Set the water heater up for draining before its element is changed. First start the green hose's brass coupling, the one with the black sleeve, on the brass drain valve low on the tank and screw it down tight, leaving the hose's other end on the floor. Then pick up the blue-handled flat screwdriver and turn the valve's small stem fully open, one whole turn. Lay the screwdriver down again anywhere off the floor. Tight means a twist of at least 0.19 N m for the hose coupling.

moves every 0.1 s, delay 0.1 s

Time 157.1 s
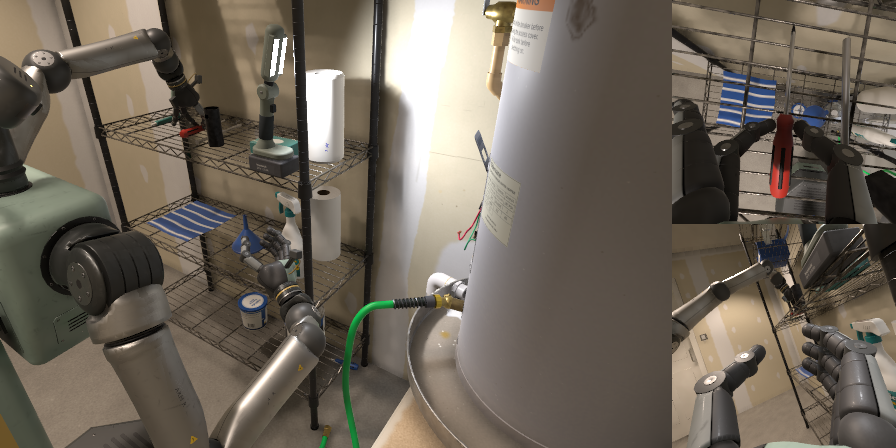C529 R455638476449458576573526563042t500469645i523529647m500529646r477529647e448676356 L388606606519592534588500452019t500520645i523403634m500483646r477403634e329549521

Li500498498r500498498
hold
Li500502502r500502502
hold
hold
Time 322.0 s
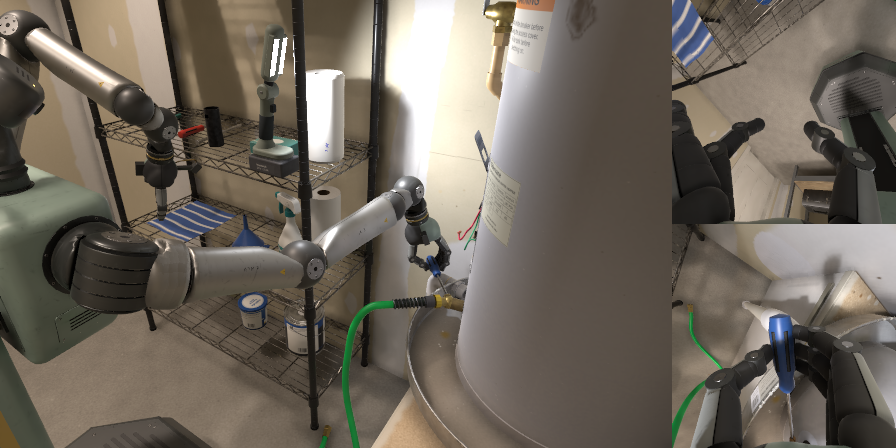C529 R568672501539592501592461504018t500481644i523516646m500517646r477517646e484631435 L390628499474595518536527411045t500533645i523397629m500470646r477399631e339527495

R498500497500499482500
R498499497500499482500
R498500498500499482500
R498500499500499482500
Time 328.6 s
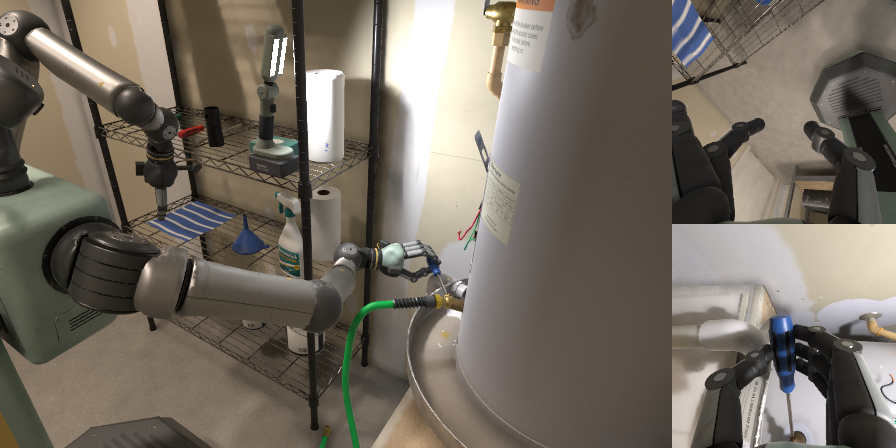C529 R567671501598518510517402508018t500481644i523517646m500517646r477517646e493638413 L390628499474595518536527411045t500533645i523397629m500470646r477399631e339527495

R503496492499504519500
R504496491499504519500
R504497490499504519500
R503498490498503519500
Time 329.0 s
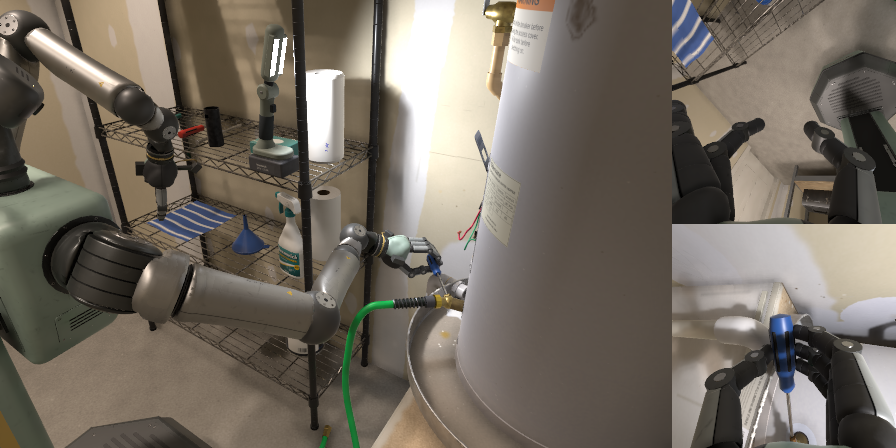C529 R568671501590542507541409507018t500481644i523517646m500517646r477518646e491643410 L390628499474595518536527411045t500533645i523397629m500470646r477399631e339527495

R503498490498503519500
R503498489498503519500
R503498489499503520500
R503499489499503520500
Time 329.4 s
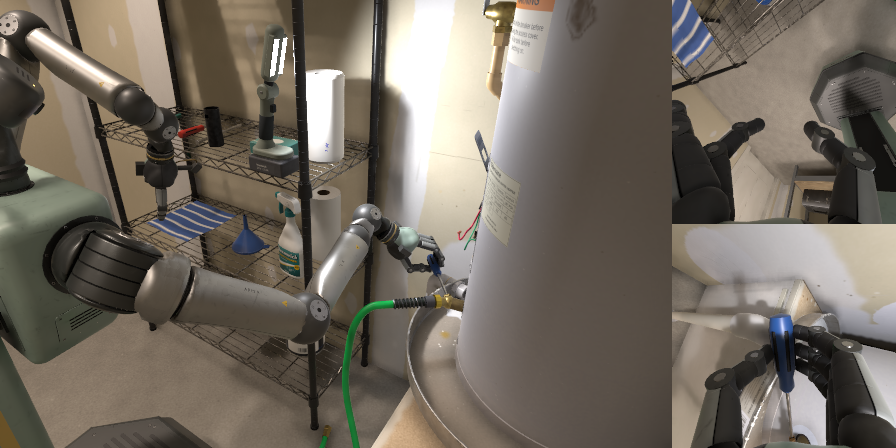C529 R568671501576564505564424507018t500481644i523516646m500517646r477517646e486647416 L390628499474595518536527411045t500533645i523397629m500470646r477399631e339527495

R503499489499503521500
R502499489498503521500
R502499490498503521500
R502499490498503521500
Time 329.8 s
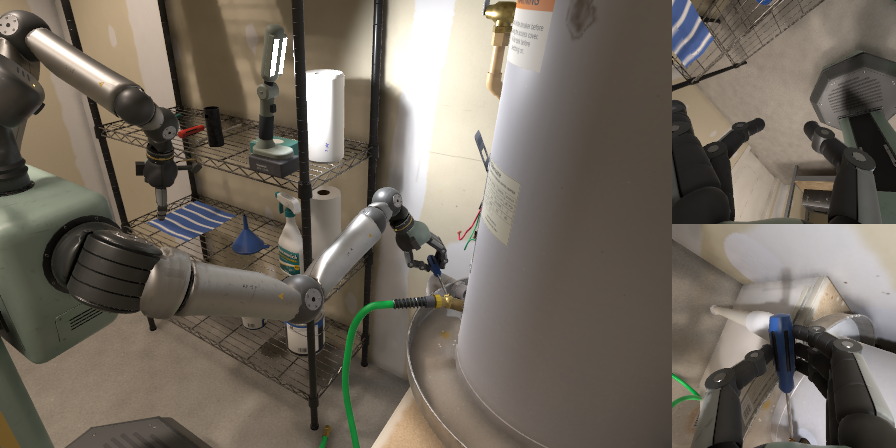C529 R568671501555583503583444505018t500481644i523516646m500517646r477517646e483642428 L390628499474595518536527411045t500533645i523397629m500470646r477399631e339527495

R502499490499503521500
R500499490499502516500
hold
hold
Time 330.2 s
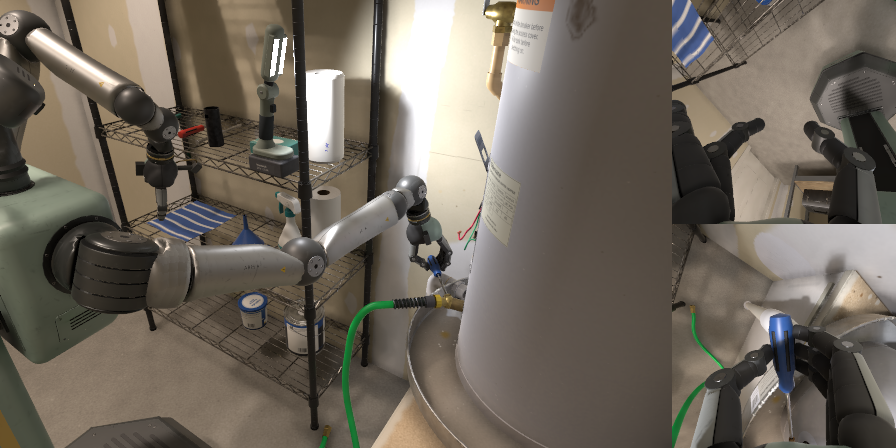C529 R569671501532595501595467503018t500481644i523516646m500517646r477517646e484626437 L390628499474595518536527411045t500533645i523397629m500470646r477399631e339527495

hold
R499500491499500501500
R498501493499500494500
R498501495500499487500
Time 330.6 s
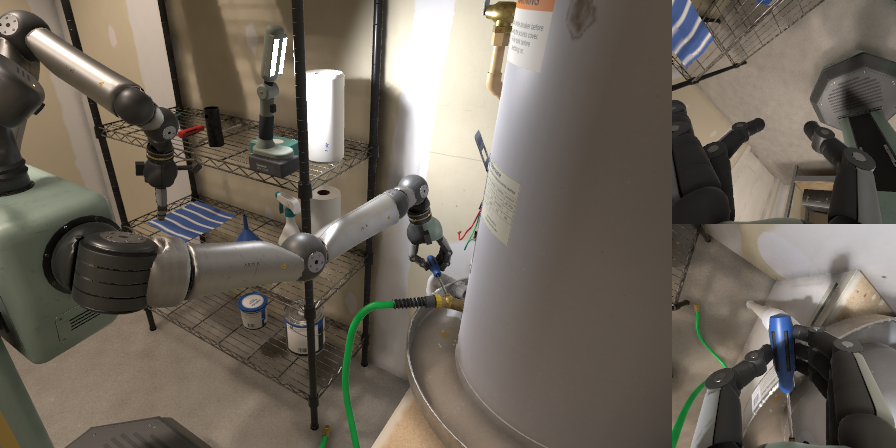C529 R569671501533594501594467503018t500481644i523516646m500517646r477517646e484626438 L390628499474595518536527411045t500533645i523397629m500470646r477399631e339527495

R497502495500499483500
R498501496500499483500
R498502497499498483500
R497501498500498482500
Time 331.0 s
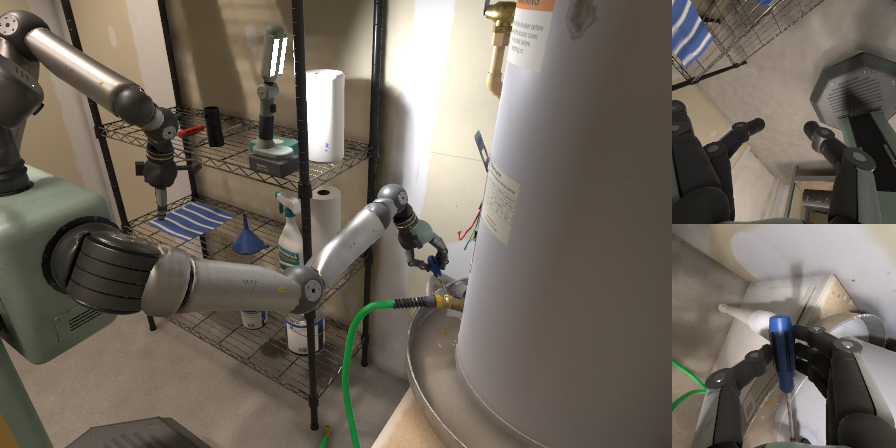C529 R569672501556583502583444505018t500481644i523516646m500517646r477517646e483640429 L390627499474595518536527411045t500533645i523397629m500470646r477399631e339527495

R497501499500499482500
R497502499500499482500
R497501499500498482500
R497501499500498482500
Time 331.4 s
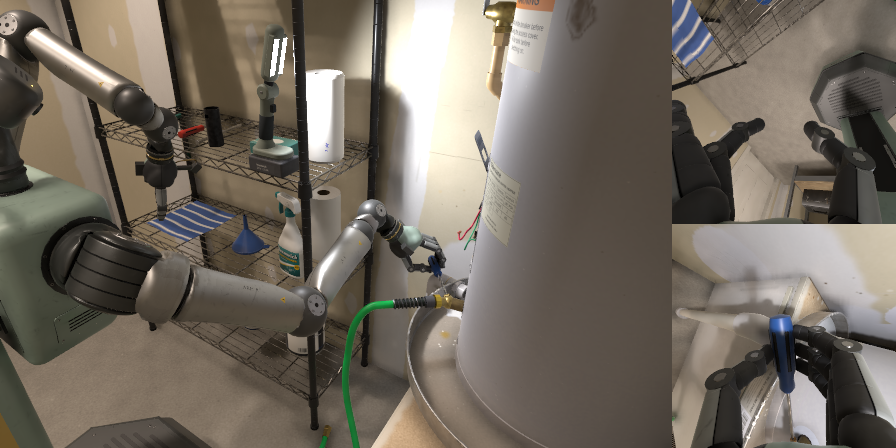C529 R569672501576564503564424506018t500481644i523516646m500517646r477518646e485646419 L390627499474595518536527411045t500533645i523397629m500470646r477399631e339527496

R497501499500497482500
R496500500501497482500
R496499499501498482500
R497500498501498481500
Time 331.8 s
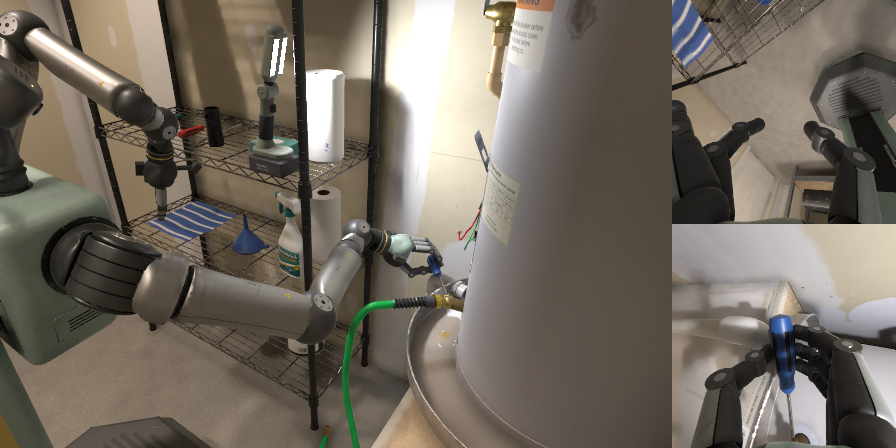C529 R568672501591541507541409507018t500481644i523516646m500517646r477518646e490643412 L390627499474595518536527411045t500533645i523397629m500470646r477399631e339527496

R497500498501497481500
R497500498501497483500
R498499498500499489500
R498499499500500496500
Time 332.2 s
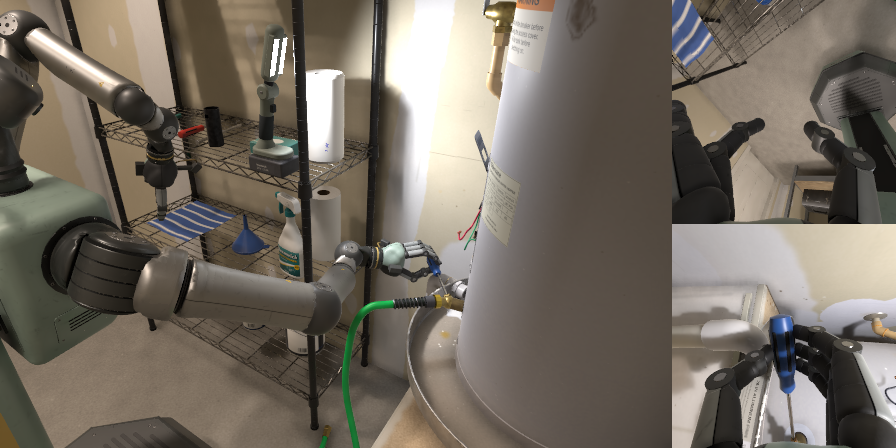C529 R567672501598517511516402508018t500481644i523516646m500517646r477518646e492639413 L390628499474595518536527411045t500533645i523397629m500470646r477399631e339527496

hold
hold
R499498497
R499498494
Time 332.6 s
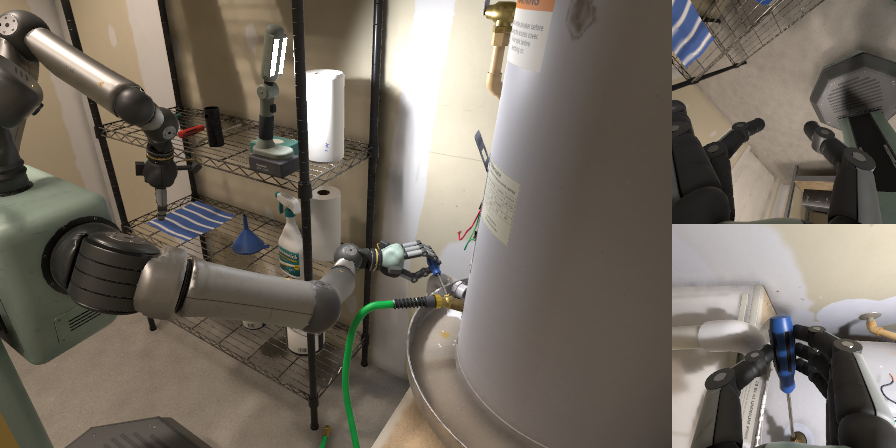C529 R567672501598515511515401507018t500481644i523516646m500517646r477518646e492638414 L390627499474595518536527411045t500533645i523397629m500470646r477399631e339527496

R499498493500501504500
R501498493499503511500
R502497492498503516500
R502497492499503518500
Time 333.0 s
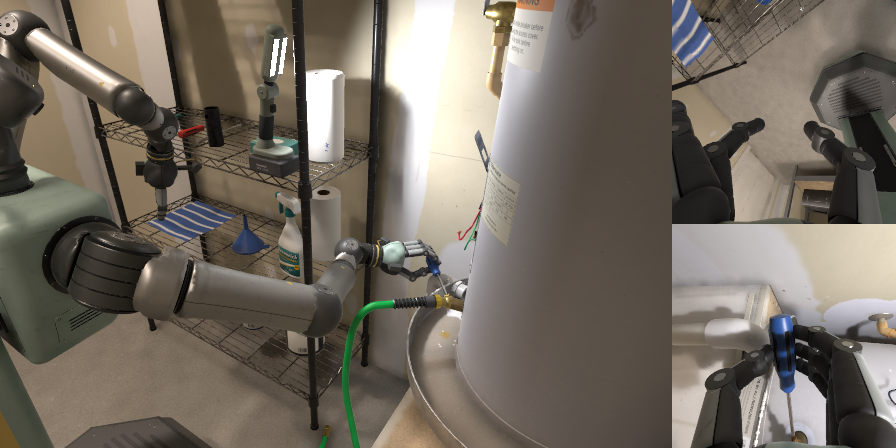C529 R567672501596525510525403508018t500481644i523517646m500517646r477518646e492639412 L390628499474595518536527411045t500533645i523397629m500470646r477399631e339527496

R504496490499504519500
R505496490499504519500
R504497490499504519500
R504498490498504519500
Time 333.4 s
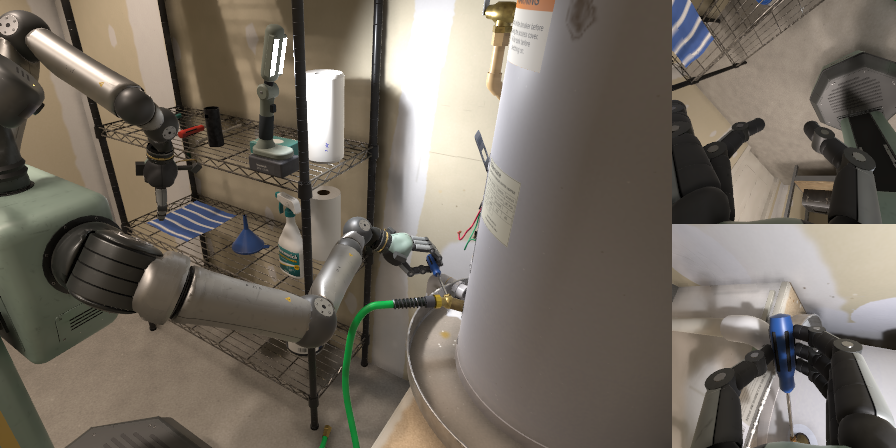C529 R568671501586550507550414507018t500481644i523516646m500517646r477518646e490644411 L390628499474595518536527411045t500533645i523397629m500470646r477399631e339527495

R503498489498504519500
R503498489499503519500
R503498489499503520500
R503498489499503520500
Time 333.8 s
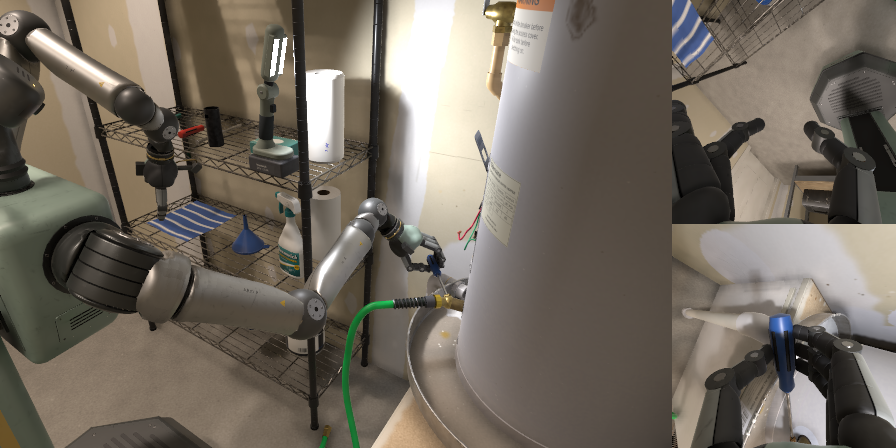C529 R568672501570571504571430506018t500481644i523516646m500517646r477518646e485647418 L390628499474595518536527411045t500533645i523397629m500470646r477399631e339527495

R503498489499503521500
R502499490498503521500
R502499490498503521500
R502499490499503521500
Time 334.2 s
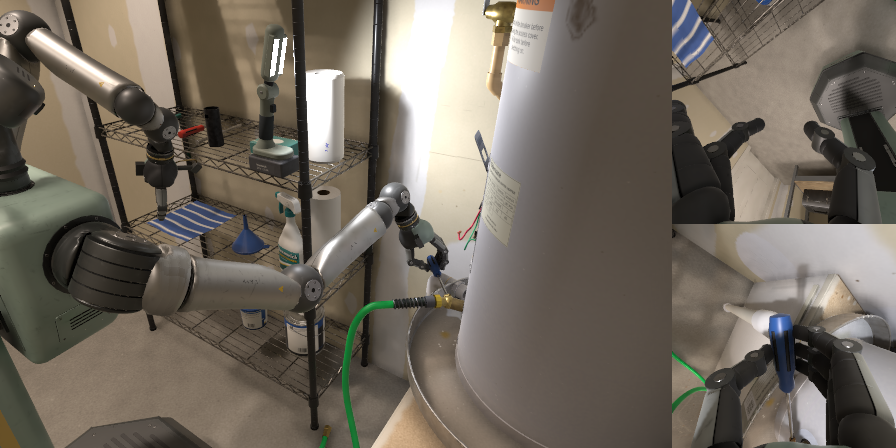C529 R568672501547588502588453505018t500481644i523516646m500517646r477517646e483640430 L390628499474595518536527411045t500533645i523397629m500470646r477399631e339527495

R501499491499503516500
R499499491499501509500
hold
R499499490
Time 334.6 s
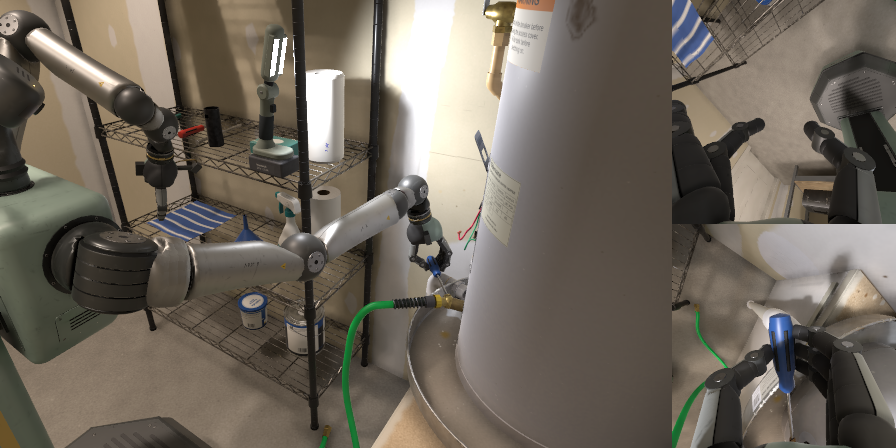C529 R568672501531595501595469503018t500481644i523516646m500517646r477517646e484626438 L390628499474595518536527411045t500533645i523397629m500470646r477399631e339527495

hold
hold
R499500492500501497500
R499500494500500490500
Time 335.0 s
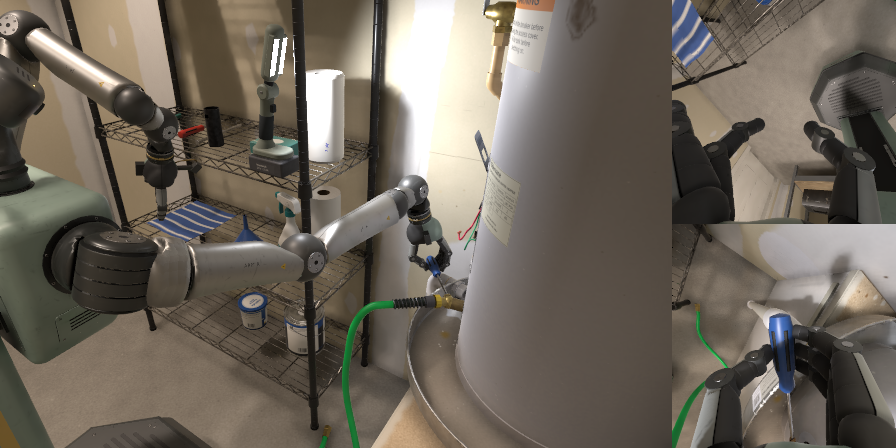C529 R568672501532595501595468503018t500481644i523516646m500517646r477517646e484626438 L390628499474595518536527411045t500533645i523397629m500470646r477399631e339527495

R498501496499499485500
R498500496500499483500
R498501497500499482500
R498501497500499482500
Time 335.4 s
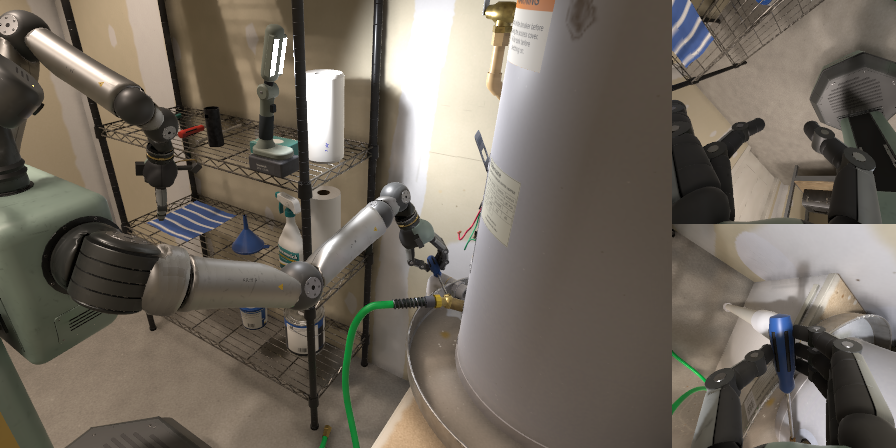C529 R568672501553585502585447504018t500481644i523516646m500517646r477517646e483639431 L390627499474595518536527411045t500533645i523397629m500470646r477399631e339527495

R498500498500499482500
R498500499500499482500
R498500499500499481500
R498500499500498481500
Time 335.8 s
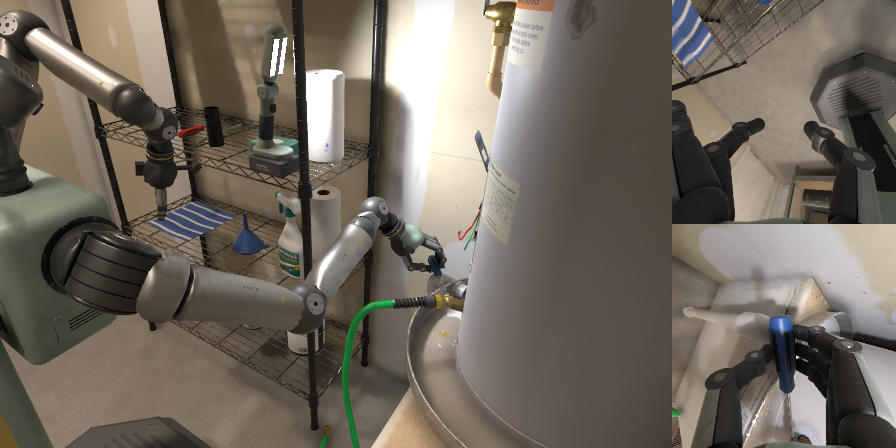C529 R569672501574567503567426506018t500481644i523516646m500517646r477517646e484645421 L390627499474595518536527411045t500533645i523397629m500470646r477399631e339527496

R497500499500498482500
R496500500501498482500
R497500499501497481500
R497500499500497481500
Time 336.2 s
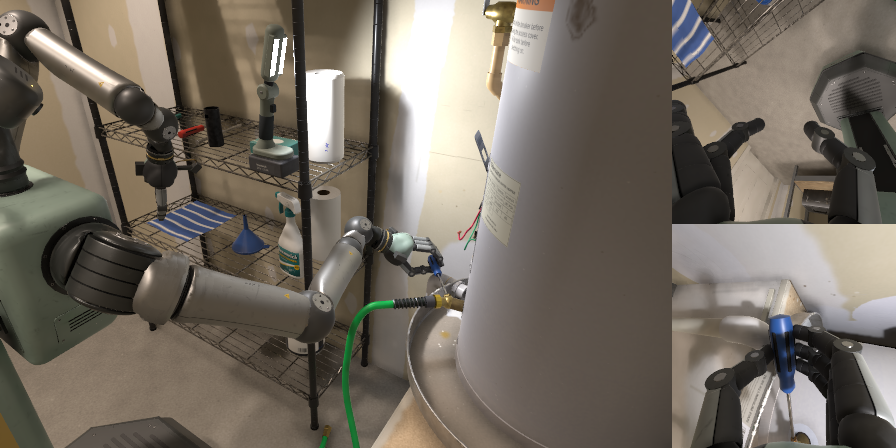C529 R568672501590544505544410507018t500481644i523516646m500517646r477518646e489644413 L390627499474595518536527411045t500533645i523397629m500470646r477399631e339527496

R496500499500498481500
R496500499501498481500
R498499499501498486500
R498499499500499493500
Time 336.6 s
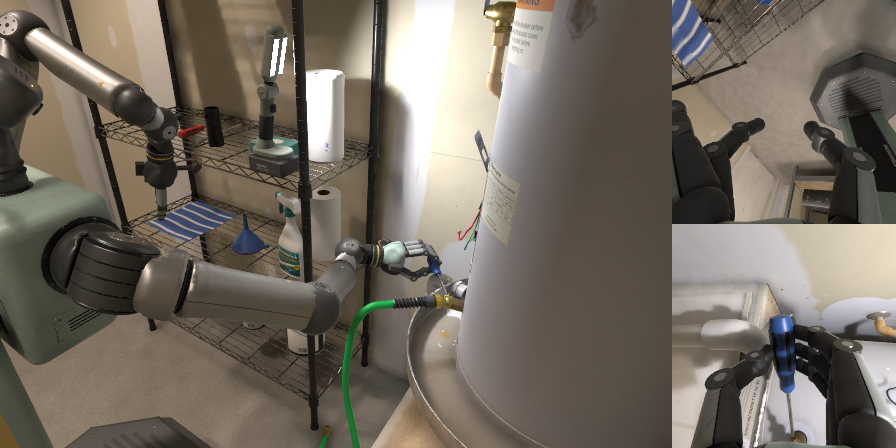C529 R568672501598518509518402507018t500481644i523516646m500517646r477518646e492639414 L390627499474595518536527411045t500533645i523397629m500470646r477399631e339527496

hold
hold
hold
R499498498
R499498495
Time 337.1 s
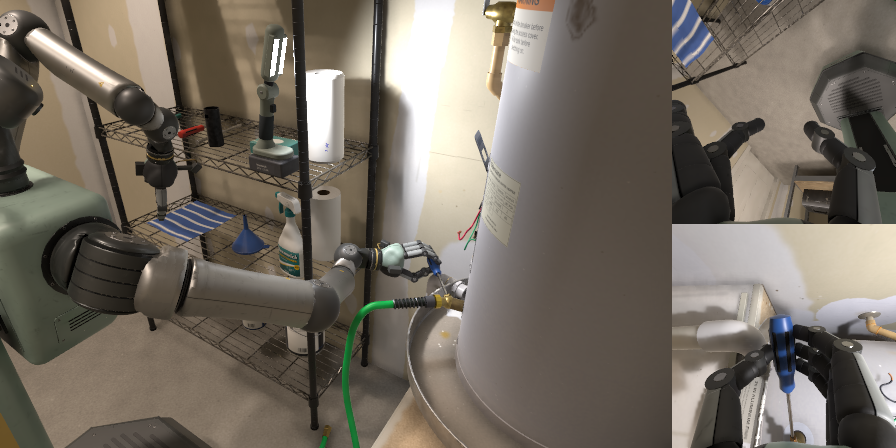C529 R568672501598515510514401507018t500481644i523516646m500517646r477518646e491639415 L390627499474595518536527411045t500533645i523397629m500470646r477399631e339527496

R499498493500501504500
R500498493499502511500
R502496492499503517500
R503495492499503519500
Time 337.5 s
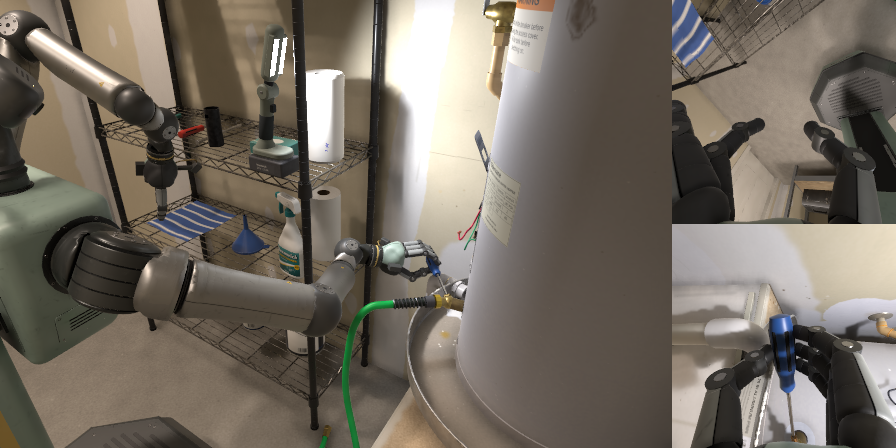C529 R567672501596525509524403508018t500481644i523516646m500517646r477518646e492639412 L390628499474595518536527411045t500533645i523397629m500470646r477399631e339527496

R504495490499503519500
R504496490499504518500
R505496490499504518500
R504497490499504519500
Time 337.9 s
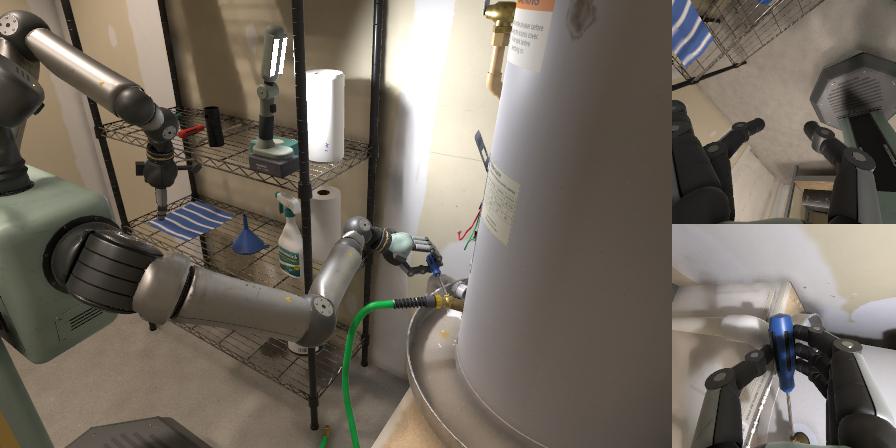C529 R568671501586550506550414507018t500481644i523516646m500517646r477518646e489644411 L390628499474595518536527411045t500533645i523397629m500470646r477399631e339527495

R503497489499503520500
R503497489499503520500
R504498489499503520500
R503498489498503520500
